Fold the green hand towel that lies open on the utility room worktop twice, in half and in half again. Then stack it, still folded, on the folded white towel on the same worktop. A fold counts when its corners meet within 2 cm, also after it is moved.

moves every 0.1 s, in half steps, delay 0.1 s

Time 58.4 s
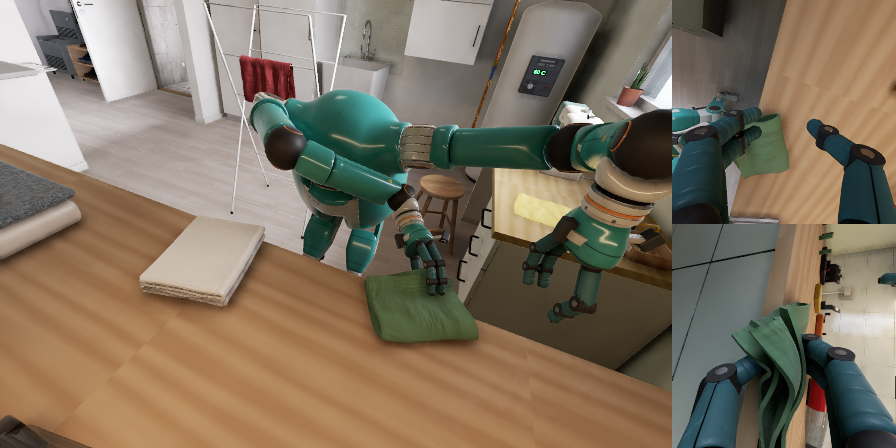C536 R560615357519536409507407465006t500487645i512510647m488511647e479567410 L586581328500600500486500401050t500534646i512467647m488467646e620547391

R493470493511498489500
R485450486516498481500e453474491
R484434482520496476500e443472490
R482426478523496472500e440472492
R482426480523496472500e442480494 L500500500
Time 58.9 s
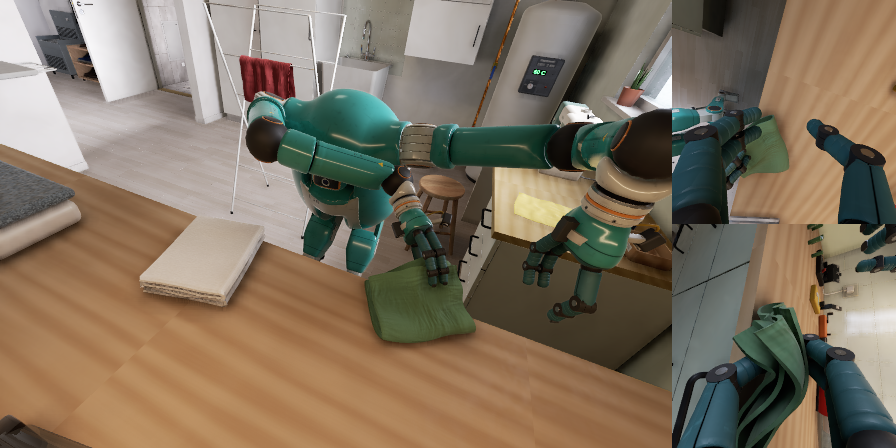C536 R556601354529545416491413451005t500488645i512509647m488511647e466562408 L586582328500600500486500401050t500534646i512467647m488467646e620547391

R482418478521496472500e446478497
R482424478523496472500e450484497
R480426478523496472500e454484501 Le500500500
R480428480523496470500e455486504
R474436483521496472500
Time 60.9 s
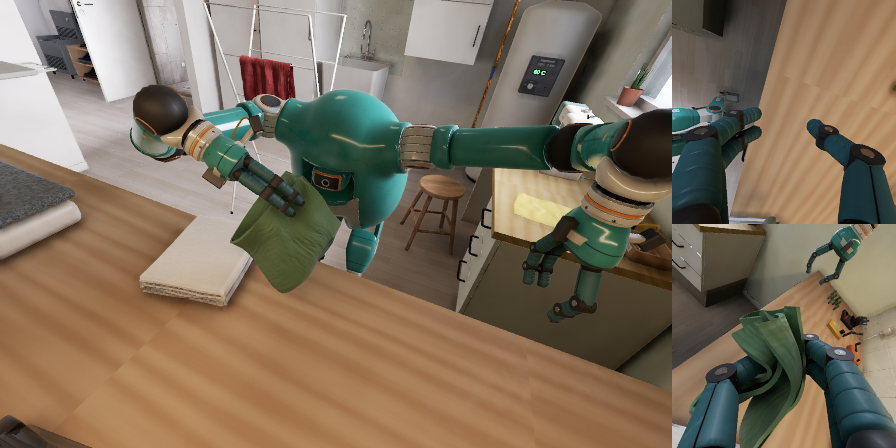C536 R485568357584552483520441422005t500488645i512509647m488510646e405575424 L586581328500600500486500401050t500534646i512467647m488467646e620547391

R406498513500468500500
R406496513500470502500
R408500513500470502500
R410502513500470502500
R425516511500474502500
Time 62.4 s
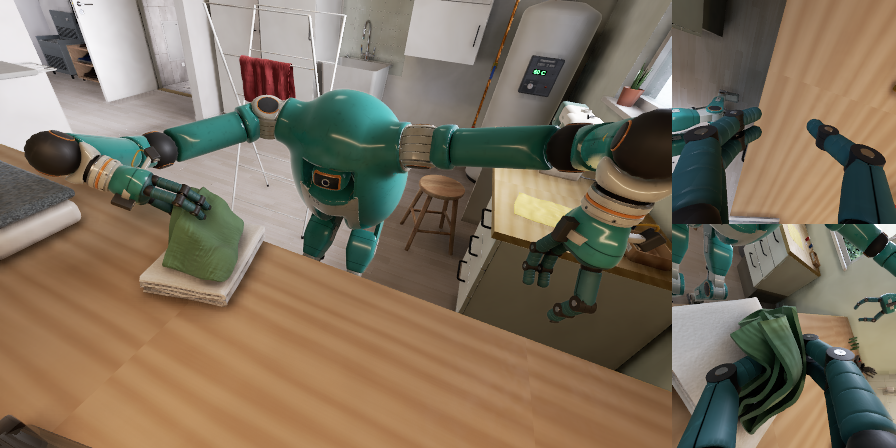C536 R439590377587549509548422460004t500488645i512509647m488510646e390590441 L586581328500600500486500401050t500534646i512467647m488467646e620547391

R486526523466494499500
R488524521464494500500
R488522519466494501500e480520542
R486522517468494501500e482518542
R488522517470494499500
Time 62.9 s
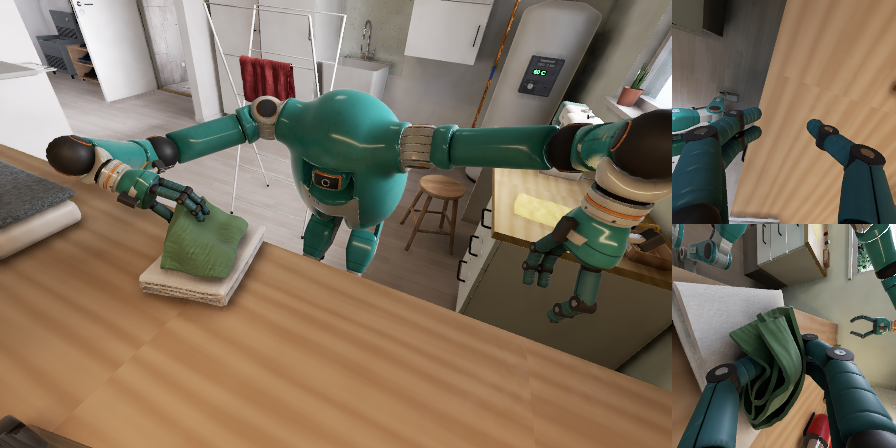C536 R436597382586550498550414489004t500488645i512509647m488510646e385597452 L586581328500600500486500401050t500534646i512467647m488467646e620547391

R493514509482496500500
hold
R500500500498500500500
hold
hold
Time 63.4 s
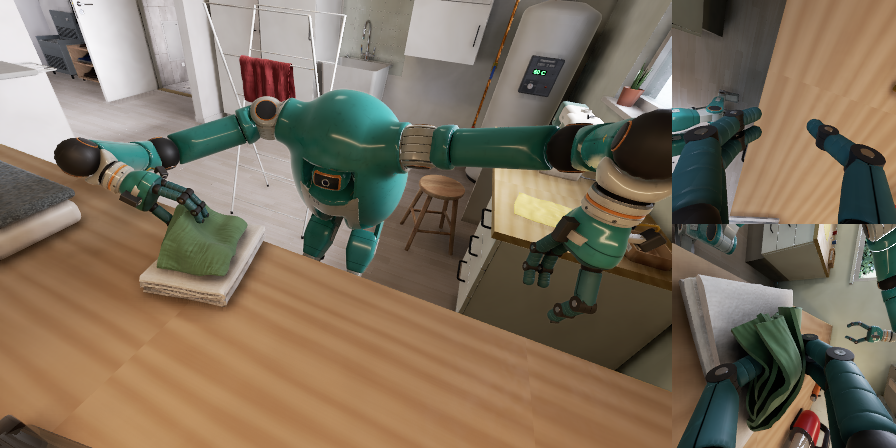C536 R435599384587550495550413497004t500488645i512509647m488510646e384599455 L586581328500600500486500401050t500534646i512467647m488467646e620547391

hold
R502496498
R505486494502500500500
R507474487506502499500
R514456477510506497500
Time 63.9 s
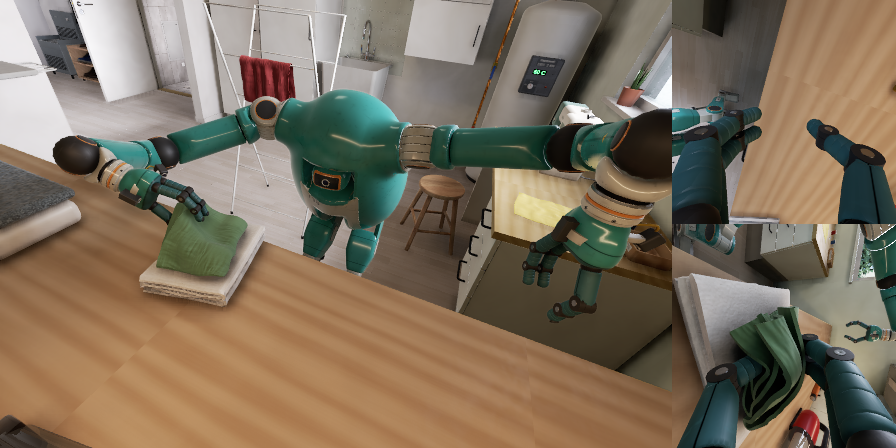C536 R435597383587550495549413496004t500488645i512509647m488510646e384598455 L586581328500600500486500401050t500534646i512467647m488467646e620547391

R519442472514508497500
R521434468516508498500
R521432466516508498500
R522434464516508498500
R524434460517508496500
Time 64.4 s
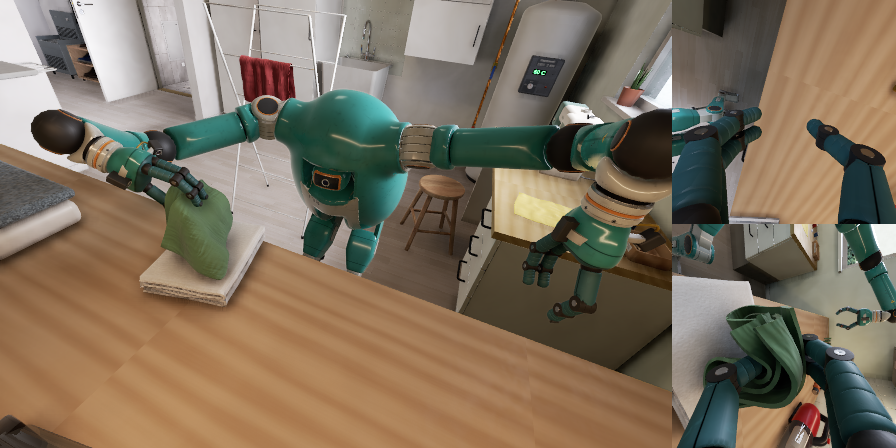C536 R441580374588548496546414480004t500488645i512508647m488510646e388589443 L586581328500600500486500401050t500534646i512467647m488467646e620547391

R529442453519510496500 L500500500500502500500
R531454447518510498500e539450452
R534466439518510498500
R537476435517510496500
R537484433517508496500
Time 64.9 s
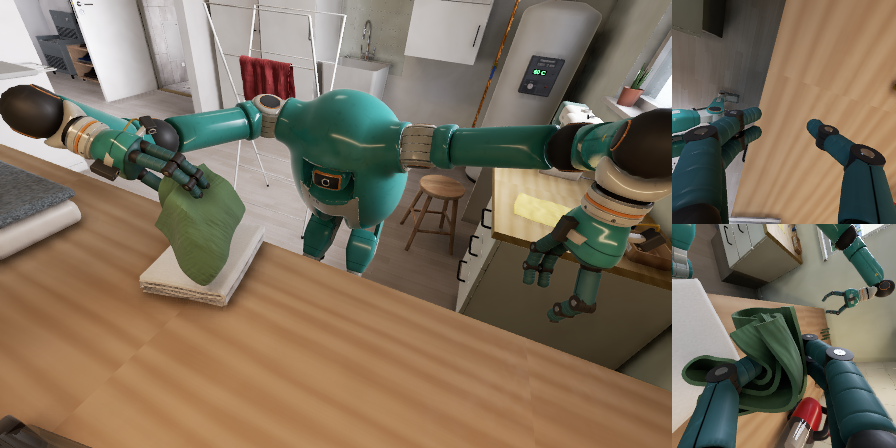C536 R449567360589545497541417461004t500488645i512508647m488510646e399576429 L586581328500600500485500401050t500534646i512467647m488467646e620547391

R534488437514508497500
R527492452512508499500
R517494470508506499500
R508498485
R501500494502502500500
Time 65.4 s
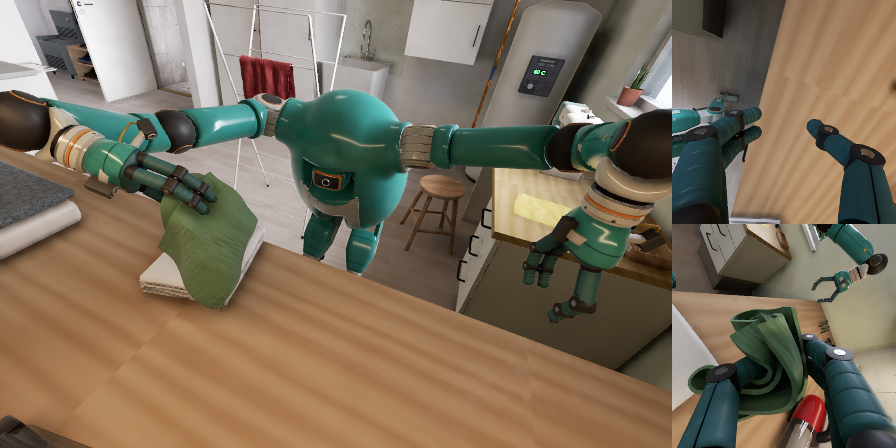C536 R456564347590543497536421450004t500488645i512508647m488511646e415566418 L586581328500600500485500401050t500534646i512467647m488467646e620547391

hold
hold
hold
hold
hold
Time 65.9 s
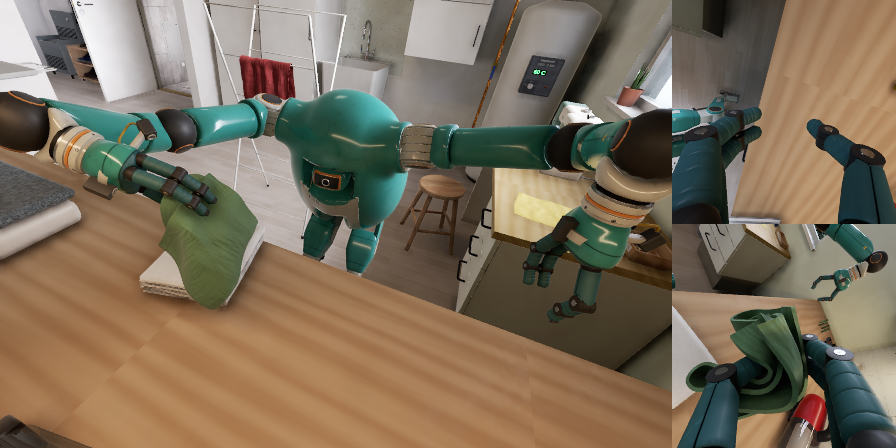C536 R456564346590544496536421450004t500488645i512508647m488511646e416565417 L586581328500600500485500401050t500534646i512467647m488467646e620547391

hold
hold
hold
hold
hold
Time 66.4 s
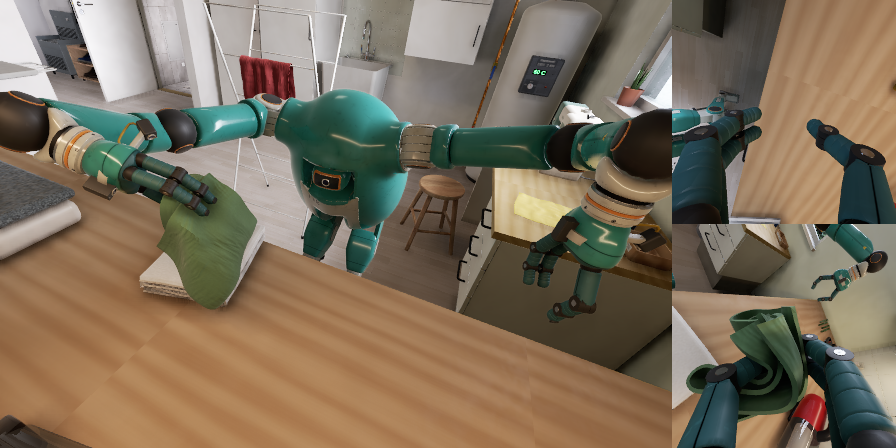C536 R456564346590544496536421450004t500488645i512508647m488511646e416566417 L586581328500600500485500401050t500534646i512467647m488467646e620547391

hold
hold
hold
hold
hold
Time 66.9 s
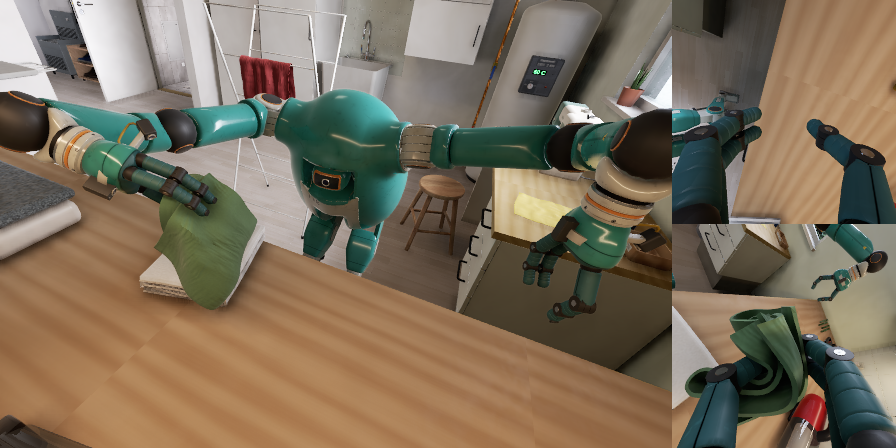C536 R456564346590544496536421450004t500488645i512508647m488511646e416566417 L586581328500600500485500401050t500534646i512467647m488467646e620547391

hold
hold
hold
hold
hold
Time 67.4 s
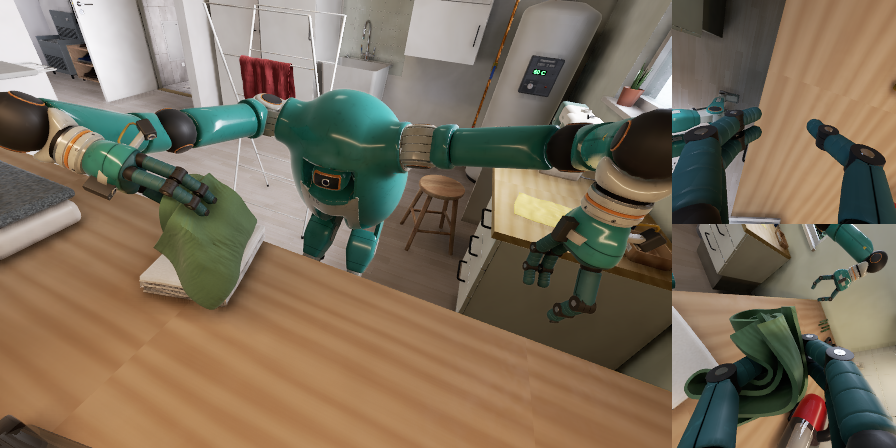C536 R456564346590544496536421450004t500488645i512508647m488511646e416566417 L586581328500600500485500401050t500534646i512467647m488467646e620547391

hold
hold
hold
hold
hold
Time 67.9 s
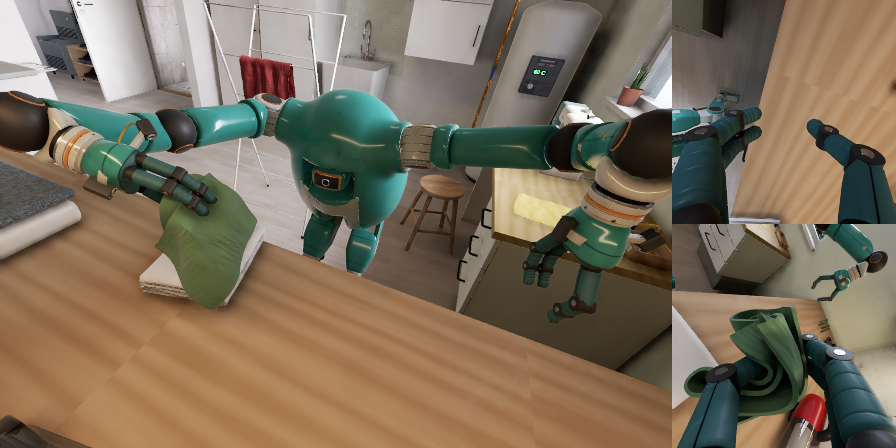C536 R456564346590544496536421450004t500488645i512508647m488511646e416566417 L586581328500600500485500401050t500534646i512467647m488467646e620547391

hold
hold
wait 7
R487512493500504500500
R474526483498510502500
R460538474498514502500
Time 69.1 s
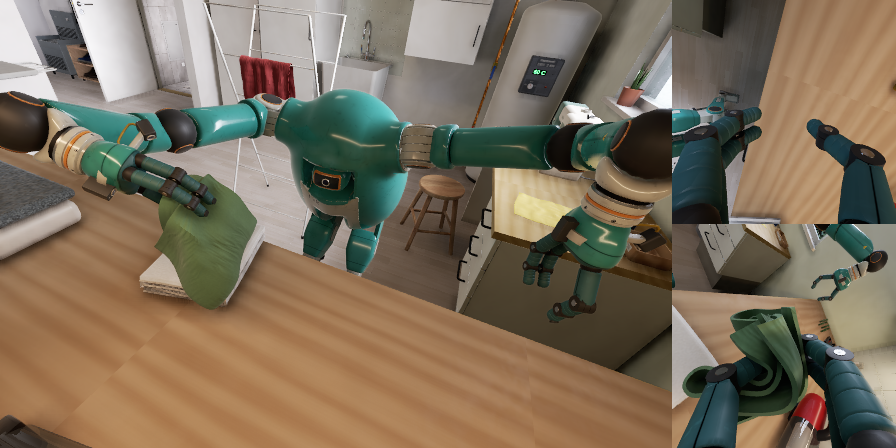C536 R454566345590544494535421450004t500488645i512508647m488511646e415567418 L586581328500600500485500401050t500534646i512467647m488467646e620547391

R455546471498516502500
R458554480496514502500
R464556494494510501500
R475552514494504501500
R487546529494498503500e450550537
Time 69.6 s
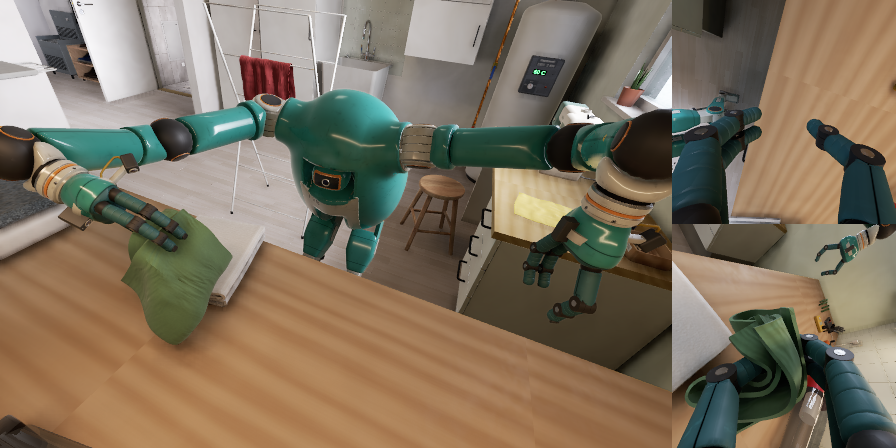C536 R444578340588544483531420449004t500488645i512508647m488511647e411573420 L586581328500600500485500401050t500534646i512467647m488467646e620547391

R494536542492492503500e452542537
R495528548492488503500e460536536
R495522552492486503500e466532535
R497520552490484503500e471528533
R497518552490484503500e473524531
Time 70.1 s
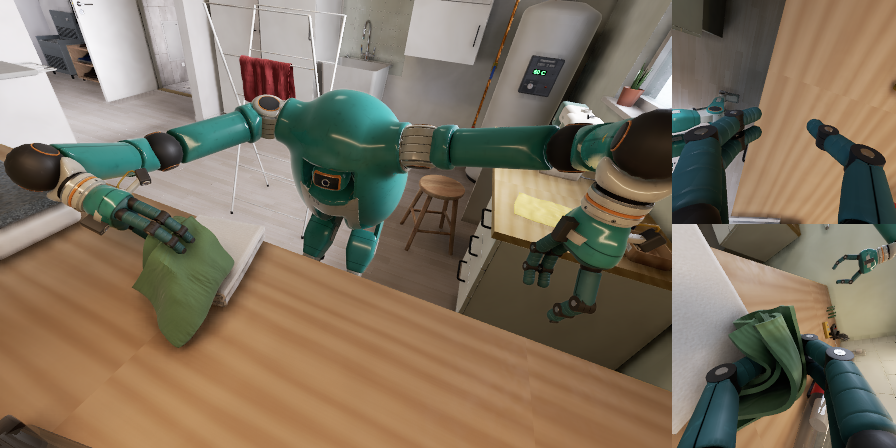C536 R442588352588546486537417458004t500488645i512508647m488511646e399585430 L586581328500600500485500401050t500534646i512467647m488467646e620547391

R497518554492486503500e470520535
R497516552490486503500e474522536
R497516552490486501500e477522534
R495514548488488503500
R495514546486490503500
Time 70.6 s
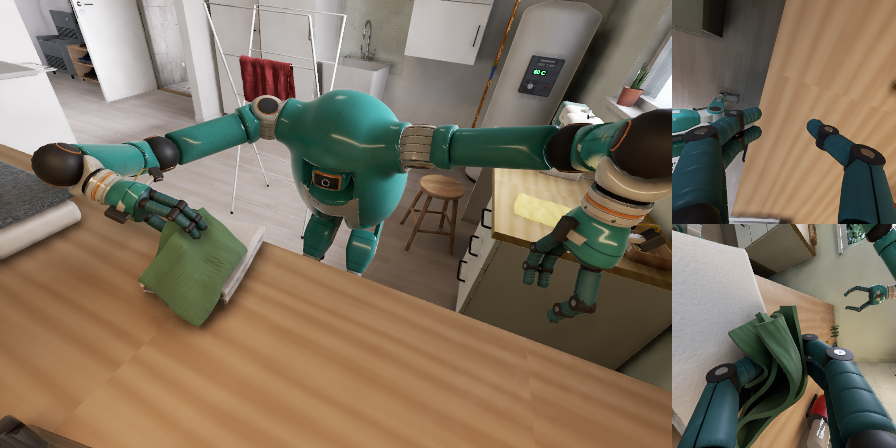C536 R441593366588547493544415472004t500488645i512508647m488510646e391592440 L586581328500600500485500401050t500534646i512467647m488467646e620547391

R497514546486490503500
R497514546486490503500
R495514546484490502500
R495514546486488503500
R496512540488490503500
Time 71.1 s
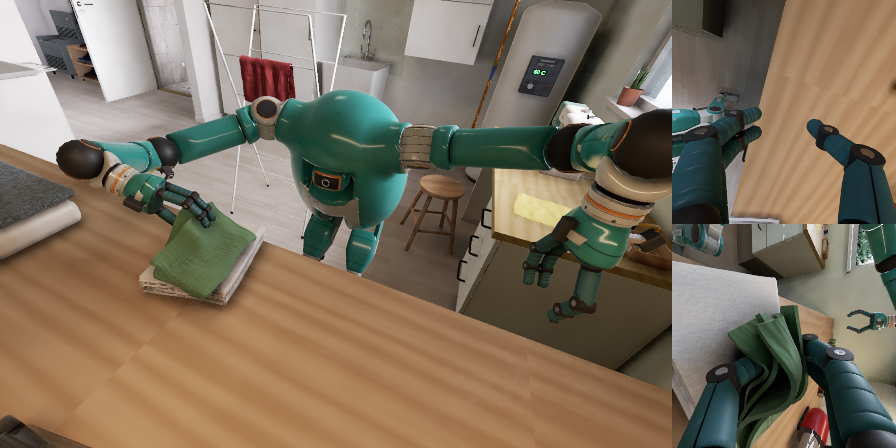C536 R440597379587549494548413488004t500488645i512508647m488510646e385597452 L586581328500600500485500401050t500534646i512467647m488467646e620547391

R497510532488492501500
R498506518
R499502506
hold
hold
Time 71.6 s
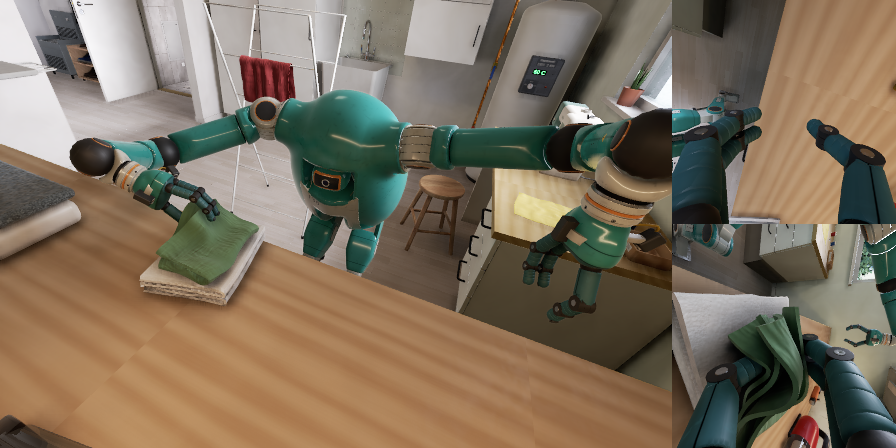C536 R440599386587549495549413497004t500488645i512508647m488510646e383599458 L586581328500600500485500401050t500534646i512467647m488467646e620547391

hold
hold
R500500500498500502500
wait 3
R501500508
R502502516
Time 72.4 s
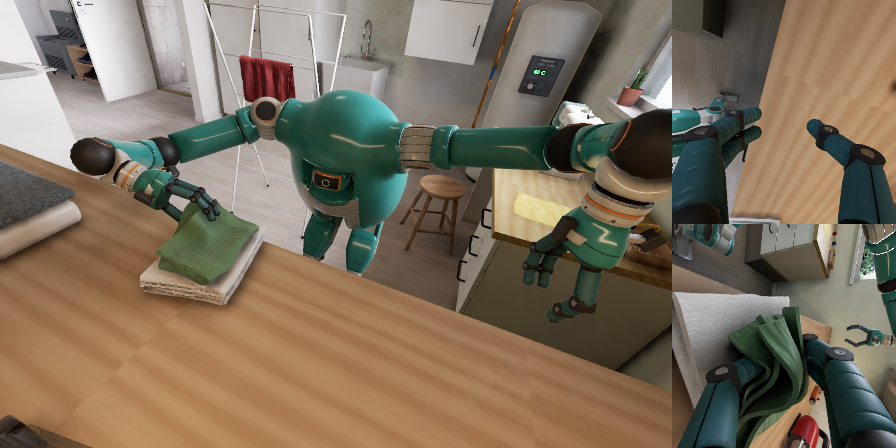C536 R440599386587550495550413497004t500488645i512508647m488510646e383599458 L586581328500600500485500401050t500534646i512467647m488467646e620547391

R502502518
R502502516
R501500510e495494510
hold
hold
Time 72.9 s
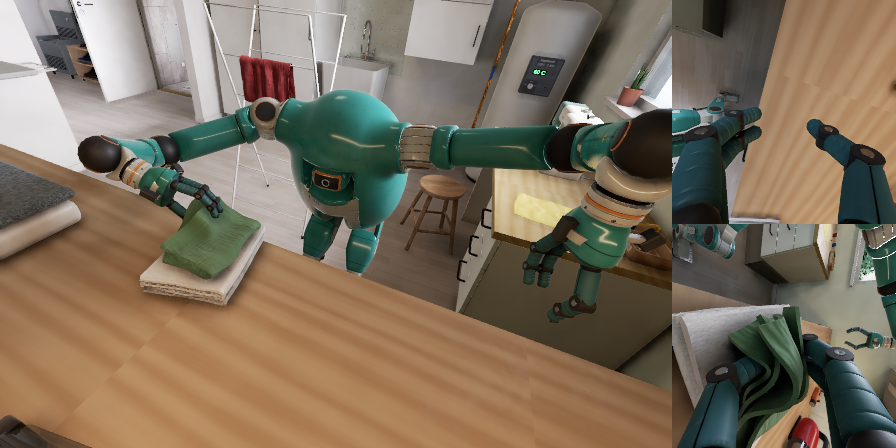C536 R440600390587550495550413497004t500488645i512508647m488510646e381599462 L586581328500600500485500401050t500534646i512467647m488467646e620547391

hold
hold
R494496499501500506500t500528483i500476487m500477488
R488490501501500512500t500513493i500492494m500492495
R483492504500500516500t500493499i500510498m500509499
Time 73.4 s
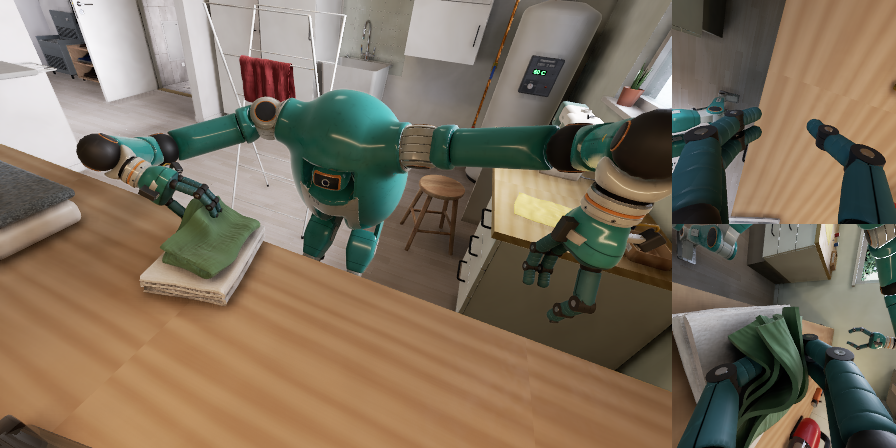C536 R439599390584553495553415497005t500487645i512509647m488511646e381597461 L586581328500600500485500401050t500534646i512467647m488467646e620547391

R479498508500500516500t500487500i500516499m500514500
R473500511500500516500t500486501i500516500m500514500
R464502517500500516500t500488501m500510501
R458504518500500516500t500495501i500504501m500504501
R456506520500500516500t500500501i500499500m500500501
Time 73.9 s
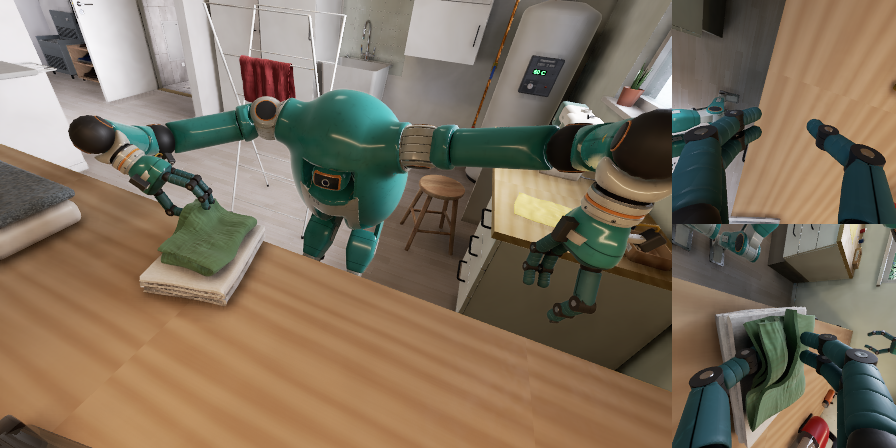C536 R432599393576565495565424496037t500472645i512526646m488526646e379592463 L586581328500600500485500401050t500534646i512467647m488467646e620547391

R456506522502498516500t500502500m500499500
R453506524502500516500t500502500i500499500
R454506522501500514500
R458504520501500512500t500501500e492478523
R464488517499500508500
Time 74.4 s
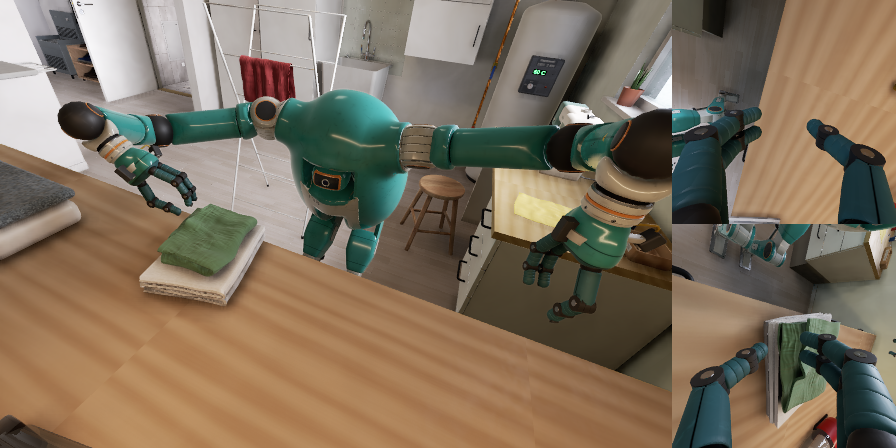C536 R419601399566575496575434495035t500473646i512525647m488525647e377588469 L586581328500600500485500401050t500534646i512467647m488467646e620547391

R470472515
R479462512
R483456506
R492460503
R496468502
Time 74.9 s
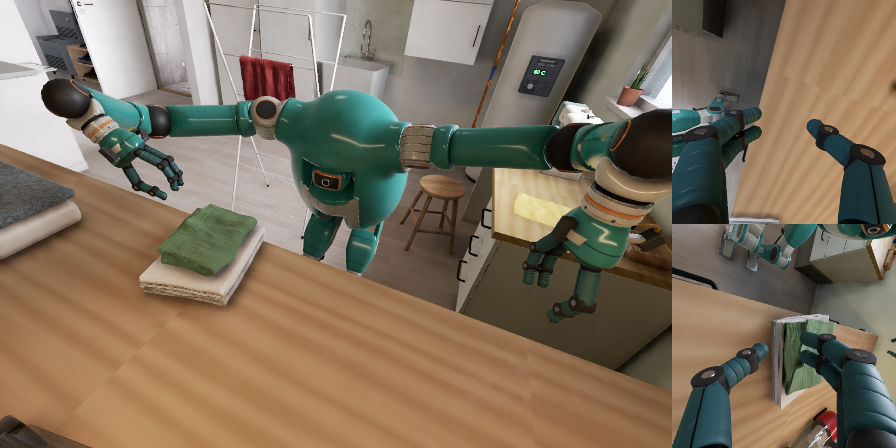C536 R412591403564576496576435496034t500474646i512525647m488525647e376581471 L586581328500600500485500401050t500534646i512467647m488467646e620547391

R498482502
R500494500
hold
hold
R517508496500500498500t500501500
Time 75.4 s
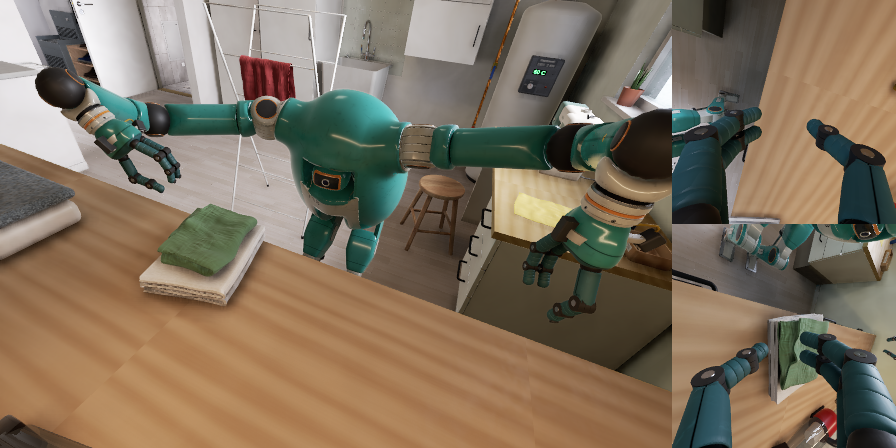C536 R412589403564576496576435496034t500474646i512525647m488525647e376580471 L586581328500600500485500401050t500534646i512467647m488467646e620547391

R535518491501500494500t500505498i500497499m500496499
R547524489501500492500t500502500i500498500m500498500
R556528485499500492500t500506498i500496499m500496499
R560530484499500490500t500499501i500499501m500500501e505526488
R556528485501500490500e505522490
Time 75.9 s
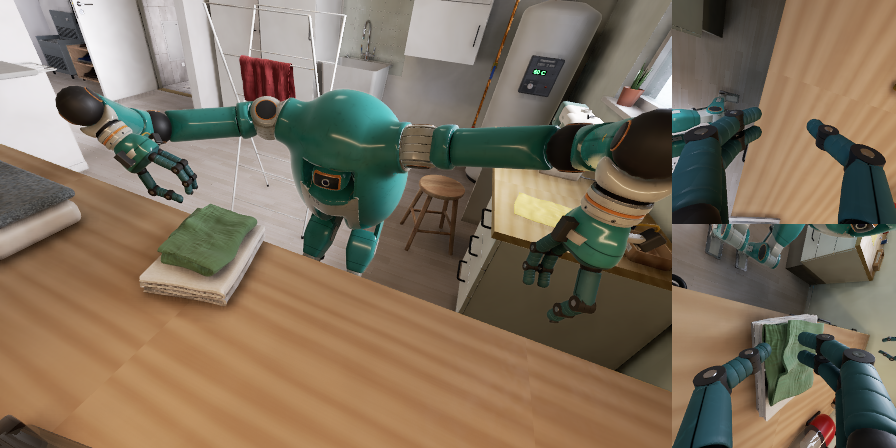C536 R424594400569572496572431496027t500478644i512523646m488522646e377585469 L586581328500600500485500401050t500534646i512467647m488467646e620547391

R545524490m500501500
R535520495498500498500
R530514499
R528506499
R528502499
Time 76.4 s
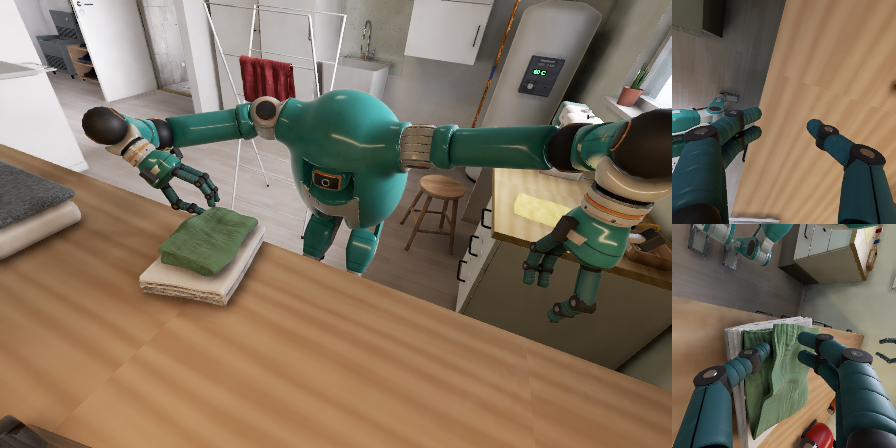C536 R435600398572570496570428496030t500476646i512523647m488523646e378590466 L586581328500600500485500401050t500534646i512467647m488467646e620547391

R528500499
R516500498
hold
R500498500
hold
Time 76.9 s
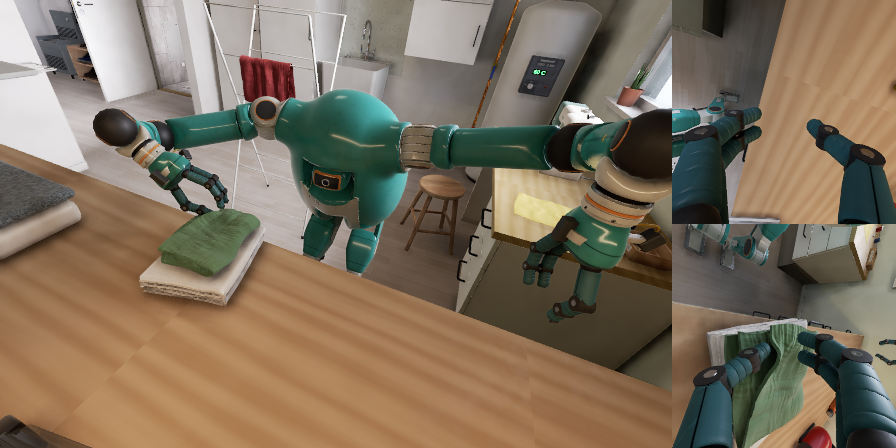C536 R439600397572570496570428496030t500476646i512523647m488523646e378590465 L586581328500600500485500401050t500534646i512467647m488467646e620547391

R500500500
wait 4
Rt500500499
hold
hold
R502502496503500514500
R505504494503500530500t500500501
R505504492500500538500
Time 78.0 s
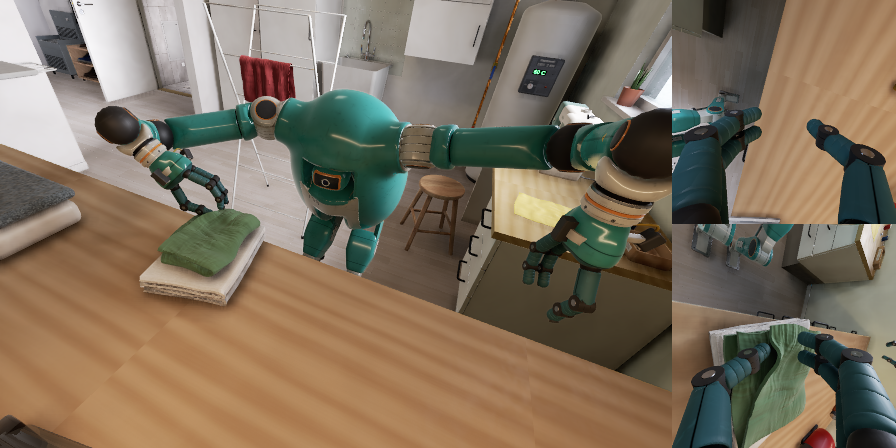C536 R439600397566575497575434495030t500476645i512523647m488523646e379589464 L586581328500600500485500401050t500534646i512467647m488467646e620547391

R505504492500500538500
R505504492502500536500
R505504492503500532500
R502502496500500520500
R500500498499500508500
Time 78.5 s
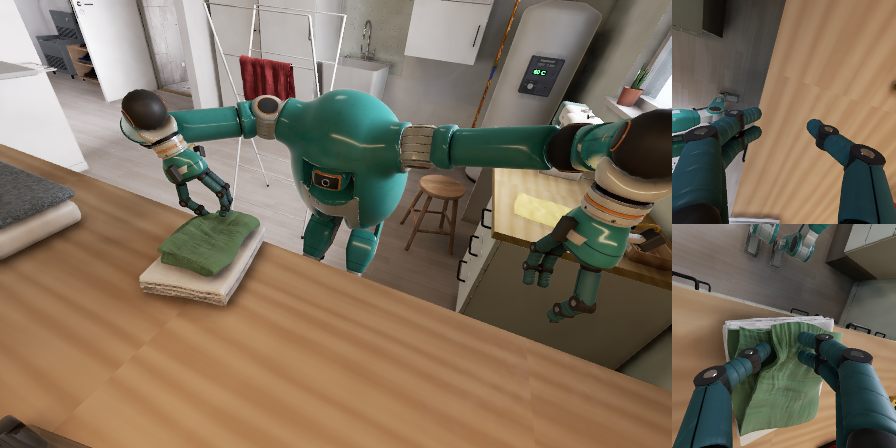C536 R440602395538593498592462495029t500476646i512523647m488523646e382581453 L586581328500600500485500401050t500534646i512467647m488467646e620547391

hold
hold
R502500500t500504500i500495500m500497501
R506500501t500505500i500494500m500496501
R506498501500500498500t500505500i500494499m500495500
R506498501500500496500t500505500i500494500m500494500
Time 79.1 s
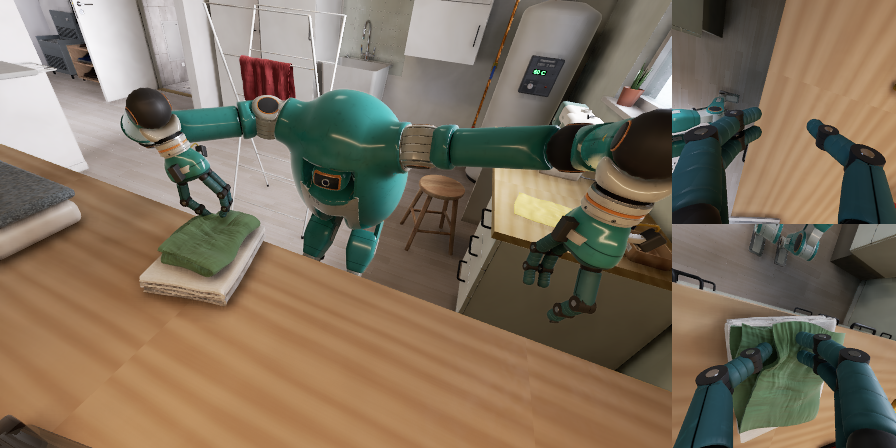C536 R440602395537593498593463495024t500479646i512520647m488521647e382581452 L586581328500600500485500401050t500534646i512467647m488467646e620547391

R506498499500500496500t500505500i500494500m500494500
R506498499500500496500t500505500i500495500m500494500
R504498500499500494500t500505500i500494500m500494500
R504500500t500505500i500494500m500494500
R504498500500500496500t500505500i500494500m500494500
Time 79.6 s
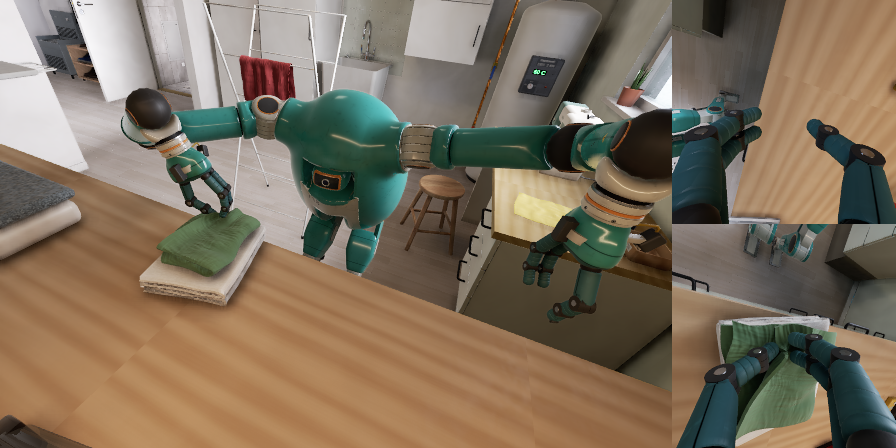C536 R442601395541591498591459495007t500487646i512511647m488512647e382582453 L586581328500600500485500401050t500534646i512467647m488467646e620547391

R504498498500500496500t500506500i500494500m500494500
R504500498498500496500t500506500i500494500m500494500
R502500500498500496500t500506499i500494499m500493499
Rt500507499i500495499m500492498
R500500500t500508496i500494497m500492496
